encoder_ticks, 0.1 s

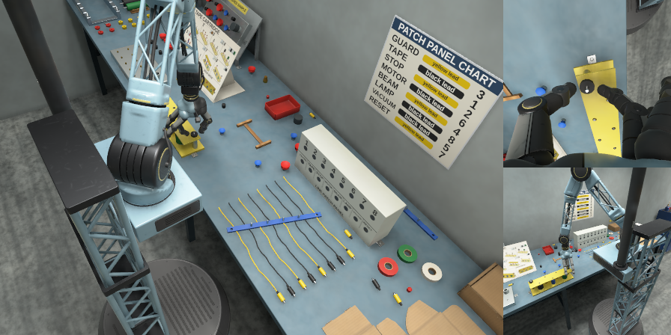R joints -43 36 4 131 -11 13 -106, 393 342 114, 0 0 -100, -95 31 0, 38, tips 0 -32 176, 30 124 157, 0 29 178, -30 125 157. Torso joints 674. Base. Camera -128 -698 1228, 41 51 -76, 82 -57 6
1563,2462,2091,3535,1921,2196,847,38,0,-32,176,30,124,157,0,29,178,-30,125,157,674,0,0,2048

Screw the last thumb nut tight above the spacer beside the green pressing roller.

1619,2471,2153,3536,1757,2201,647,34,0,-28,176,30,124,157,0,26,178,-30,124,157,673,0,0,2048
